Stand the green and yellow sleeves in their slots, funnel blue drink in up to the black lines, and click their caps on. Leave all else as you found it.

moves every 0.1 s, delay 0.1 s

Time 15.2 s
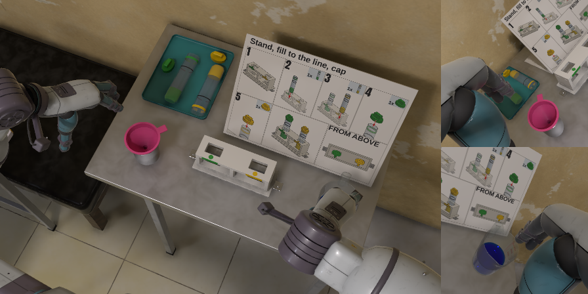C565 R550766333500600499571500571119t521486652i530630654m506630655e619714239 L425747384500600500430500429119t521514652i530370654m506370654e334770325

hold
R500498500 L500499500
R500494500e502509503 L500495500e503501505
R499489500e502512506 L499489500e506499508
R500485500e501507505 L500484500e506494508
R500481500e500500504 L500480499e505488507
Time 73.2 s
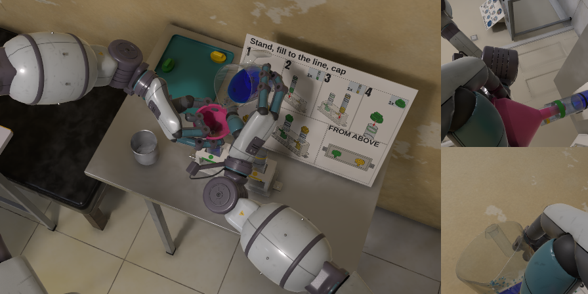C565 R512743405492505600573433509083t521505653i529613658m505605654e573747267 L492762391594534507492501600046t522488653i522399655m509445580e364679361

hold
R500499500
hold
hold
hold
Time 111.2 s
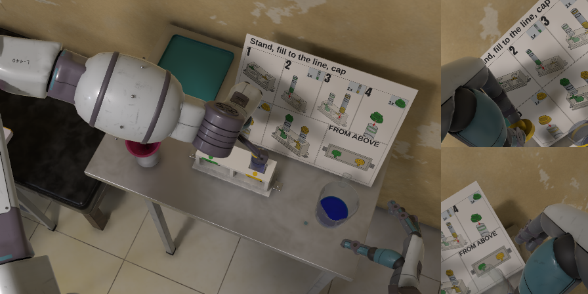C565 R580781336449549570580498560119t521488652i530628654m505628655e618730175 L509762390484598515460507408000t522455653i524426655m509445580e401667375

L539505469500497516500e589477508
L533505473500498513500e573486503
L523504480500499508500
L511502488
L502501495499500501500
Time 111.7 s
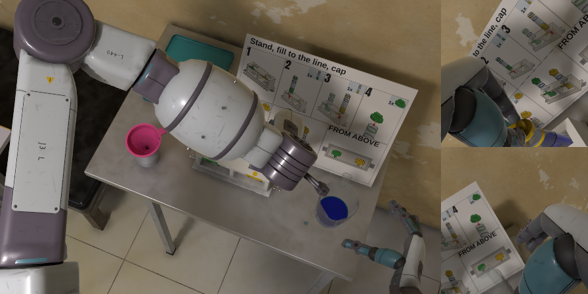C565 R581781336448549570580498560119t521488652i530628654m505628655e618730175 L523763379466593514463501407000t522455653i524426655m509445580e431660377

hold
hold
hold
L501502500501501498500
L500504501502501497500
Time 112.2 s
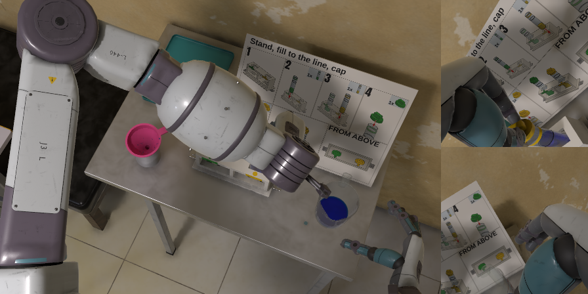C565 R581781336449549570580498560119t521488652i530628654m505628655e618730175 L523764378467593514462501407000t522455653i524426655m509445580e433660377

L499504501502501496500
L499504501501501497500
L500505501
L500505501500500499500
L497504502
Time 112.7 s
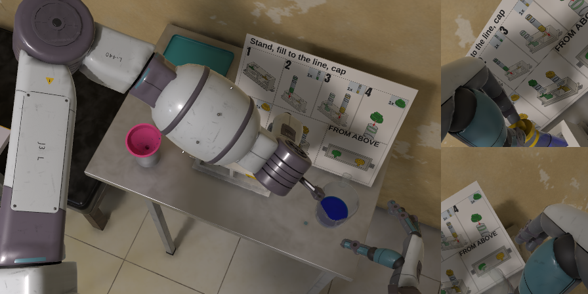C565 R580781336449549570580498560119t521488652i530628654m505628655e618730175 L523766379471594516461504408000t522455653i524426655m509445580e431661377

L494503502
L493502502500500499500
L493501503499500497500
L492501503497500493500
L492501503495500488500e459515501
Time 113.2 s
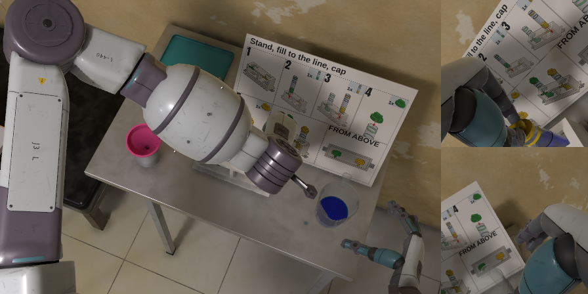C565 R581781336448549570580498560119t521488652i530628654m505628655e618730175 L520767380474595515462505408000t522455653i524426655m509445580e427663378

L491501503495500485500
L491502503495500484500
L493502503494499484500
L495505502494499485500
L500507500496500491500
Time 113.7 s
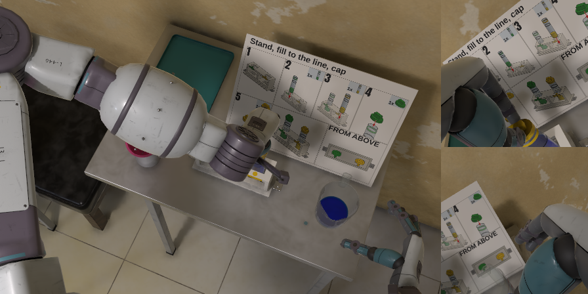C565 R580781336449549570580498560119t521488652i530628654m505628655e618730175 L517769381503600505464506407000t522455653i524426655m509445580e401672376

L503507499
L505506499500500499500
L502508500
L500509500
hold
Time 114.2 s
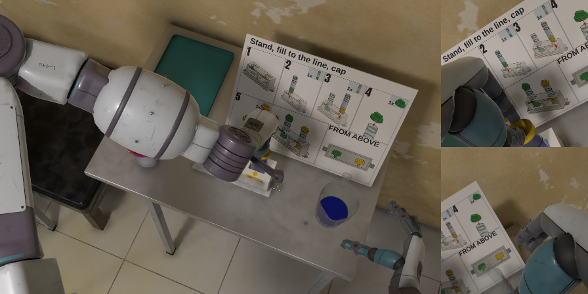C565 R580781335448549570580498560119t521488652i530628654m505628655e618730175 L519770380507600504464506407000t522454652i524426655m509445580e401673376

hold
hold
hold
hold
L499507501m500500499
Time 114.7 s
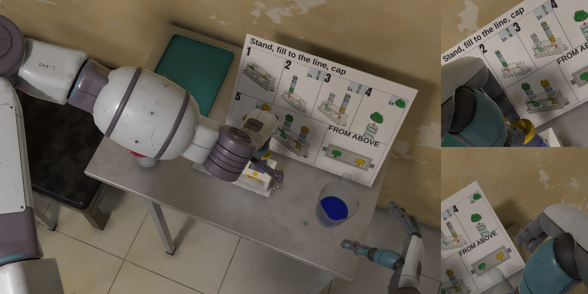C565 R580781335449549570580498560119t521488652i530628654m505628655e618730175 L519770380507600504464506407000t522454652i524426655m509445580e401673376

L499505501t501494498i502510497m500500502
L499503502t500503500i500500499m500501506
L499502501t500510501i499494500m500500508
L500500501t500511501i499492500m500500506
L500497500t499512501
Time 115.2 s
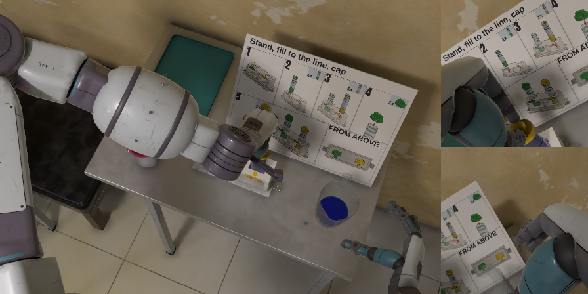C565 R581781336449549570580498560119t521488652i530628654m505628655e618730175 L518770380506600503464506407004t522459653i523423655m509445586e400673376

L499490500t500509501m500500503e494499499
L499481500t500503500i500499500e493496497
L499474499t500502500i499497500m500500503e490493497
L499468499t500504500i499494500m500500503
L497480498t500508500i499491500
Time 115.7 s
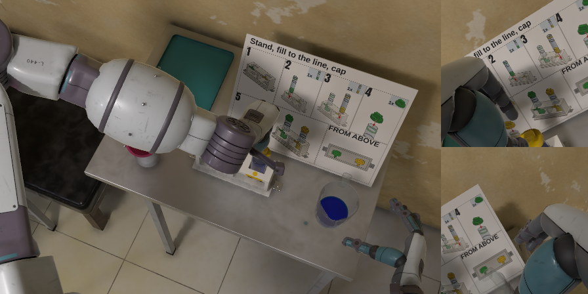C565 R581780336449549570580498560119t522488652i530628654m505628655e618729175 L518761380507600504464506407017t521468653i523416655m509445591e397671375

L501478501t500510500i499490500
L500491500t500511500i499489500
L500499500t500511500i499489500
Lt500511500i500489500
Lt500511500i500490500
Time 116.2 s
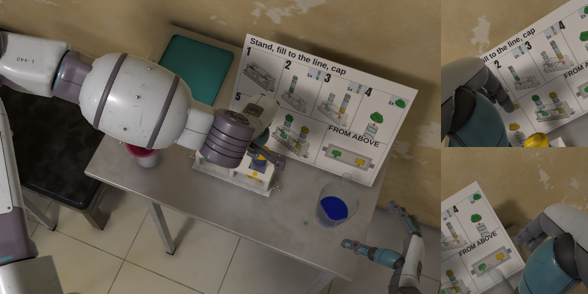C565 R581781336449549570580498560119t522488652i530628654m505628655e618730175 L518754380507600504464506407041t521484653i521400655m509445592e395668374

Lt500511500i500490500
Lt500511500i500489500
Lt500510500i500491500
hold
hold
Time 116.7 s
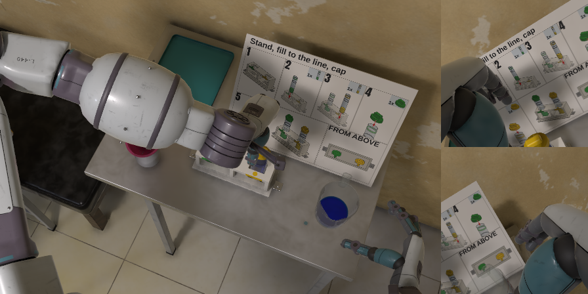C565 R581781336449549570580498560119t522488652i530628654m505628655e618730175 L518754380506600504464506407068t521502653i521383655m509445592e395668374

L496491502
L491481504
L486470505
L481463507e470502490
L480458508
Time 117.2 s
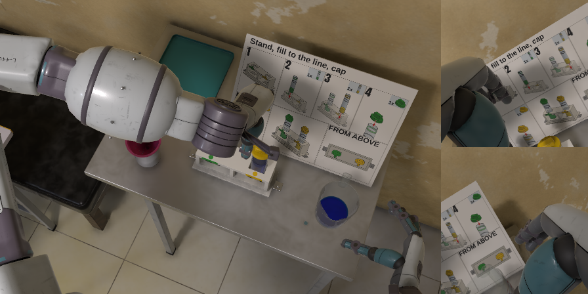C565 R581781336448549570580498560119t522488652i530628654m505628655e618730175 L514745382507600504464506407069t521503653i521382655m509445592e389667372

L479457509
L480462507
L484462507
L488471505e485502493
L492481504e491503496
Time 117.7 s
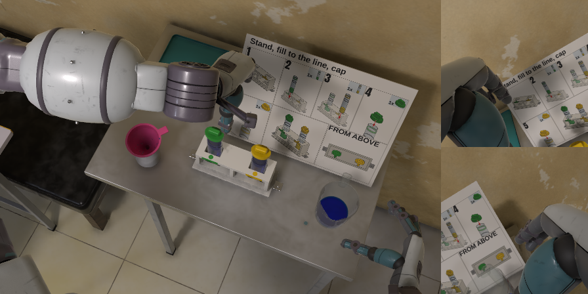C565 R581781336449549570580498560119t522488652i530628654m505628655e617729175 L503722386507600504464506407069t521503653i521382655m509445592e373668364

L496491502e497503499
hold
hold
hold
hold
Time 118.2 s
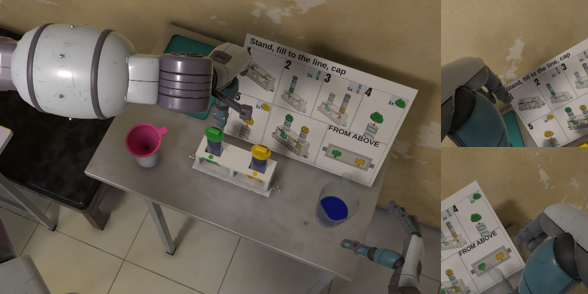C565 R580781336448549570580498560119t522488652i530628654m505628655e618730175 L502719387506600503464506407069t521503653i521382655m509445592e372669364

hold
hold
hold
hold
hold
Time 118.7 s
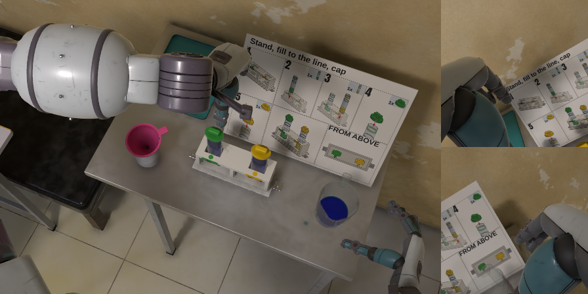C565 R580781336449549570580498560119t522488652i530628654m505628655e618730175 L502719387506600503464506407069t521503653i521382655m509445592e372669364

hold
hold
hold
hold
hold
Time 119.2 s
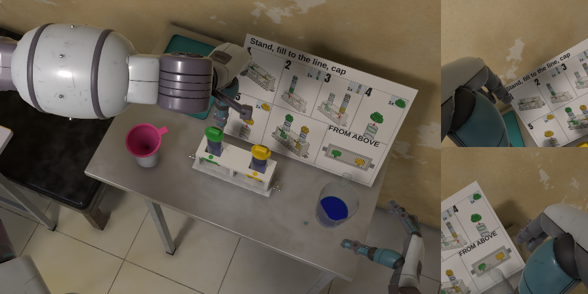C565 R580781336449549570580498560119t522488652i530628654m505628655e618730175 L502719387506600503464506407069t521503653i521382655m509445592e372669364

hold
hold
hold
hold
hold
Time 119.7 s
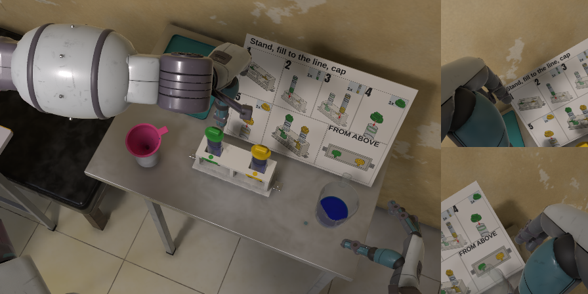C565 R580781336449549570580498560119t522488652i530628654m505628655e618730175 L502719387506600503464506407069t521503653i521382655m509445592e372669364

done
